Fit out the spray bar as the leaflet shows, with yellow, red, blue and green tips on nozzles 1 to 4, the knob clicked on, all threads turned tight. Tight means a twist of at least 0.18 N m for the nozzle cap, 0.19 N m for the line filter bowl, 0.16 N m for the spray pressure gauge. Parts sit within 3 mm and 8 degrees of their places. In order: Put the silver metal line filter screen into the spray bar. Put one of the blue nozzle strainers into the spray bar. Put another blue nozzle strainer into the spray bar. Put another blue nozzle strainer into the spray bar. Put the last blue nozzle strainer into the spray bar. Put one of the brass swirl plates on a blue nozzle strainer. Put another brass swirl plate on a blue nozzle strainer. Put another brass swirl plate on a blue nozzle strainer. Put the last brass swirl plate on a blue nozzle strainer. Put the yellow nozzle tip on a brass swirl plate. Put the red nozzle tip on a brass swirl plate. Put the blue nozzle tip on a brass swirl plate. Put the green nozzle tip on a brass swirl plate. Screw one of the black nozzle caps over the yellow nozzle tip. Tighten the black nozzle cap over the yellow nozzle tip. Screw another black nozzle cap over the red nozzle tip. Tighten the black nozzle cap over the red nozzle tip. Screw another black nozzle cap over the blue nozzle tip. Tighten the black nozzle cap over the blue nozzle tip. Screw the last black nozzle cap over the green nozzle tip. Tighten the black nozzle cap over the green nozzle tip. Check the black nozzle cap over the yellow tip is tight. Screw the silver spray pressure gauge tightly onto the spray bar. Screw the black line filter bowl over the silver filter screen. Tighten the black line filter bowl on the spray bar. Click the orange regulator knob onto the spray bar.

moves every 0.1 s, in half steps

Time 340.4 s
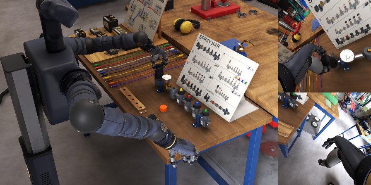C533 R525747513500600501596499528048t515515625i524578625m506578626r490540566l479539559e454651462 L512747694499600501417500445039t516481624i524427625m506427625r490457556l478458551e420717706

L498502499498610499500i499509499
L499502497498608499500e459458533
L498502499498602499500e480448527
L497502501498594499500
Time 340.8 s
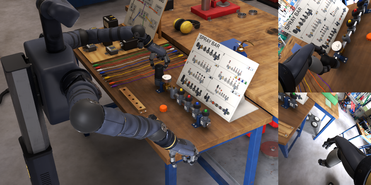C533 R526747513500600501596499528048t515515625i524578625m506578626r490540566l479539559e454651462 L512747694499600501402499518038t516480624i524427626m506427625r490457556l478458551e411709713

L497502501498592499500
L498502499498594499500
L500502500500596500500
L499502502500602500500
